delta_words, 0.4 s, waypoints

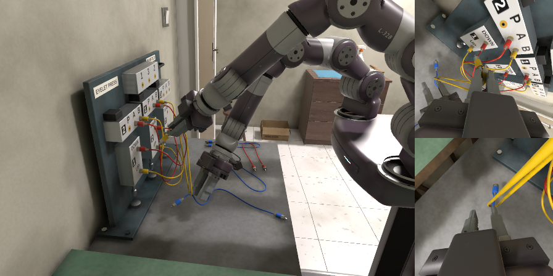R -25 507 693, -47 77 -44, -67 1 74, 29. L -90 306 717, -64 67 36, -23 -62 75, 13. Base. Camera 592, 0 42 91, 100 0 0

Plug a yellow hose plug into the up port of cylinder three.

R left 3 down 7 near 14 tipaway 0 close 1 L left 3 up 13 away 3 tipaway 1 close 13 B500500500
